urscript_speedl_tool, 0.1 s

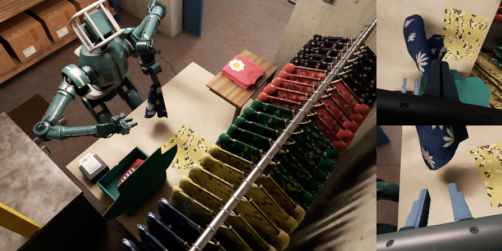R -271 1293 844, 54 58 61, 75 0 -66, 30. L -139 1099 968, 20 97 -17, 73 -26 -64, 2. Base. Camera 1501, 2 84 54, 100 -3 0

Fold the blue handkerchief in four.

speedl(in_tool([0.000, 0.000, 0.000, 0.00, 0.00, 0.00]), a=5) # right
rq_move(185) # right
speedl(in_tool([0.000, 0.000, 0.000, 0.00, 0.00, 0.00]), a=5) # left
rq_move(255) # left
set_base([0.000, 0.000, 0.00])
